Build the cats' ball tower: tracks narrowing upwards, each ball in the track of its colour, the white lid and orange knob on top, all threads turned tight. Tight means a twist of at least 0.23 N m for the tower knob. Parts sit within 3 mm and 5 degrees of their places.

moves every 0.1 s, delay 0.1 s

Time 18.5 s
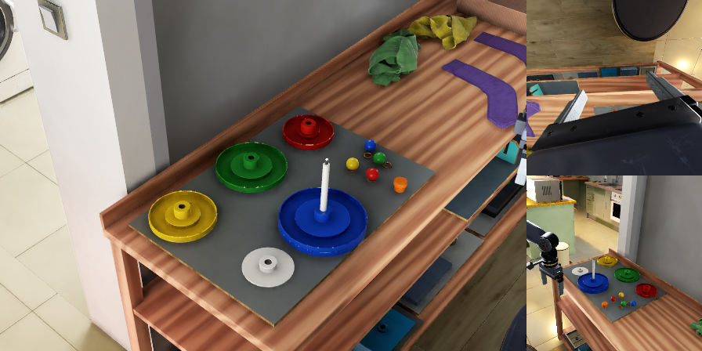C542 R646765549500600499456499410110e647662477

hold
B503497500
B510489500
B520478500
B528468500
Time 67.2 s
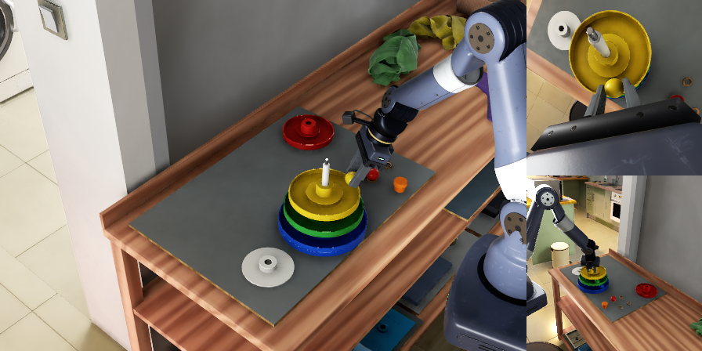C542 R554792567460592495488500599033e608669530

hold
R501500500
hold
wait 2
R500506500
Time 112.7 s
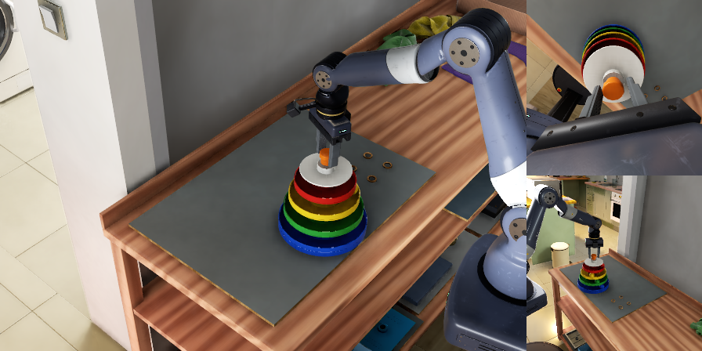C542 R539774566500600500447500585046e597671523

R500499499501444500500
R500499500501445500500
R501499500500446499500
R501500500500446499500
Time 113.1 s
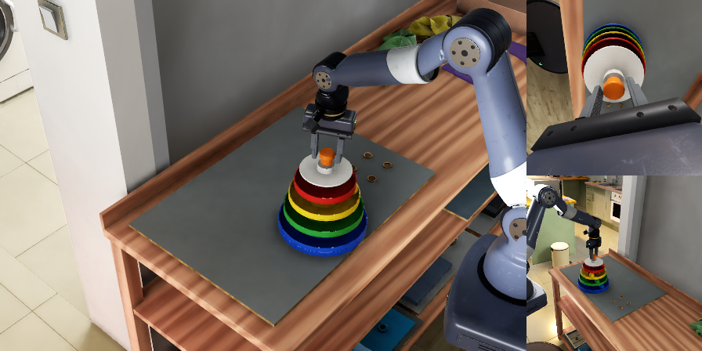C542 R538774566500600500401500517046e597671522

R501500500500445500500
R501499499500446500500
R501499499500446500500
R501499500500445500500
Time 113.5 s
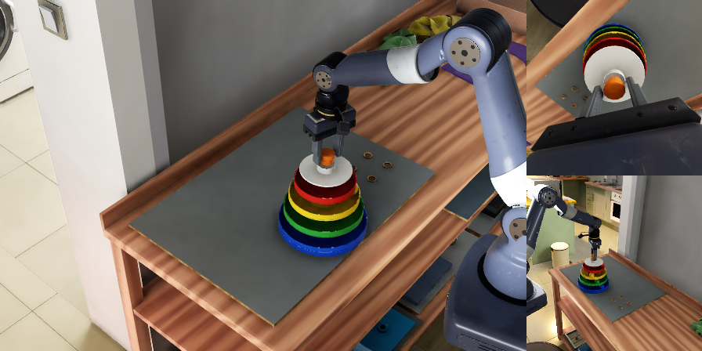C542 R538774565500600500422500438046e597671522

R501499500500445500500
R501499500501445500500
R500500500501445500500
R500500499501445499500
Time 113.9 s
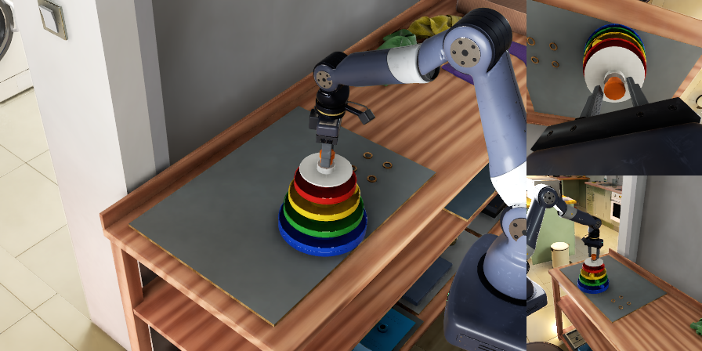C542 R539774566500600500493500400046e597671522

R501499499500446499500
R501499500500446500500
R501499500500444500500
R501499500500457500500
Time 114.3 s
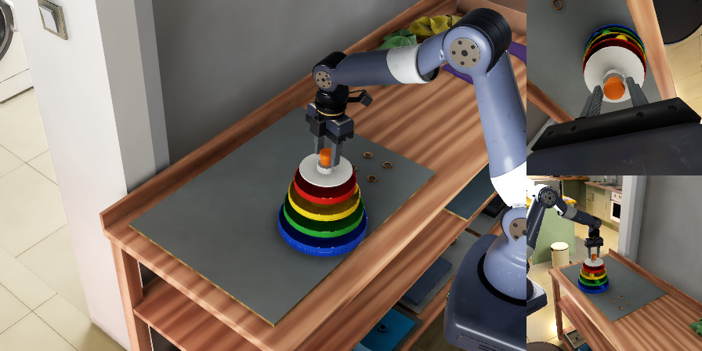C542 R538774565500600500569500427046e597671522

R501499500500479500500
hold
hold
R501500500501500500487
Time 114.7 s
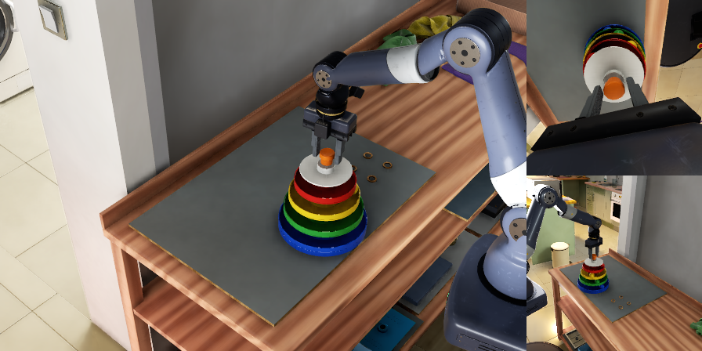C542 R539774565500600500587500450046e597671522

hold
hold
hold
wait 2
R501499499499524500500
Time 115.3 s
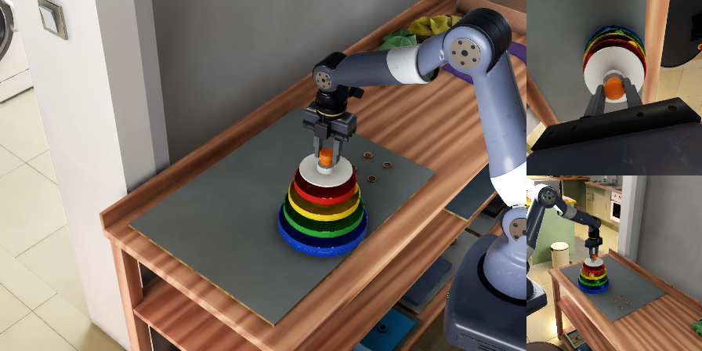C542 R539774565500600500587500451035e597671522

R501499499499547501500
R501499500500555501500
R501499500500555500500
R500499500500555500500
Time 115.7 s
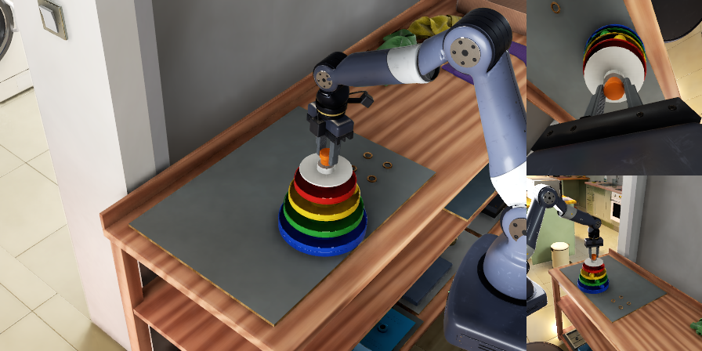C542 R539774565500600500548500412035e597671522

R500499500500555501500
R500499500500555501500
R500499500500555501500
R500499500500555501500
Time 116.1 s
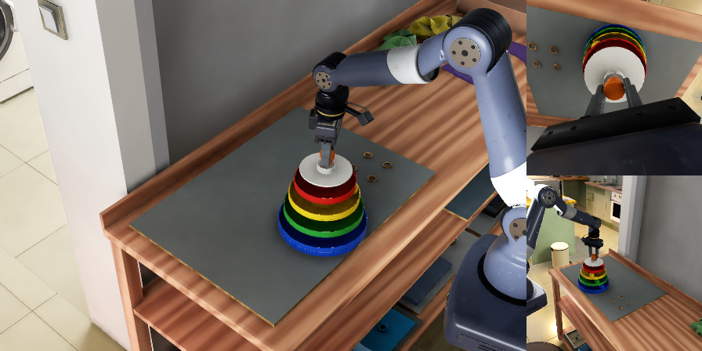C542 R539774565500600500467500406035e597671522

R501499500500556501500
R501499500499556501500
R501499500499554501500
R501500500500555501500
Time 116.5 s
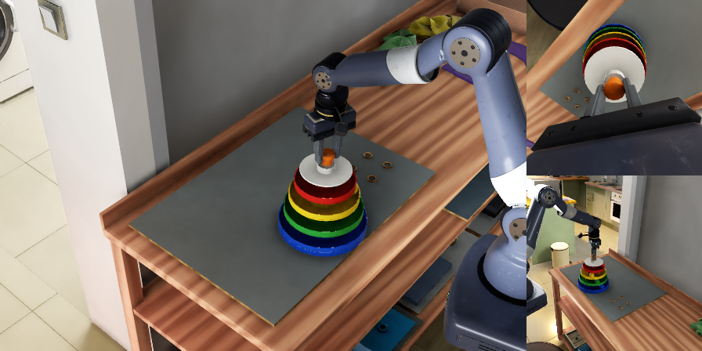C542 R539774565501600500408501461035e597671522

R501500500500555501500
R501500500500554501500
R501500500500555502500
R501500500500555502500
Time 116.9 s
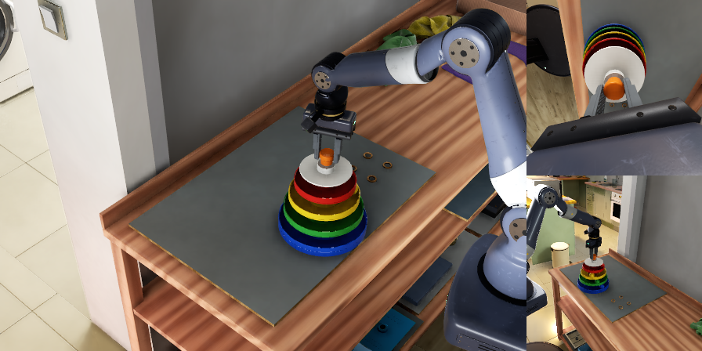C542 R538774565501600500409501542035e596671522

R501500500500555501500
R501500500500555501500
R501500500500556501500
R501500500501556501500
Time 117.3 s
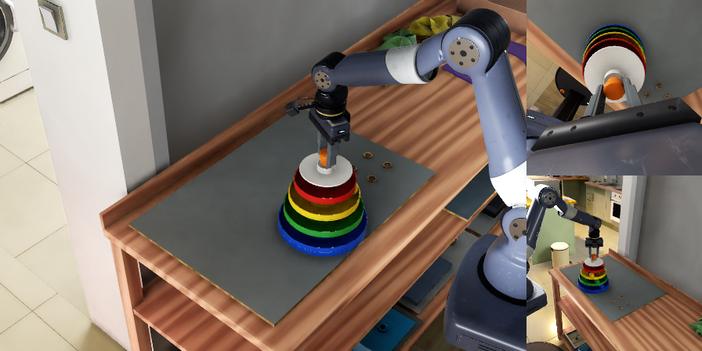C542 R538774565501600499470501595035e596671523

R501500500501552501500
R501500500500532501500
R501500500500511500500
hold
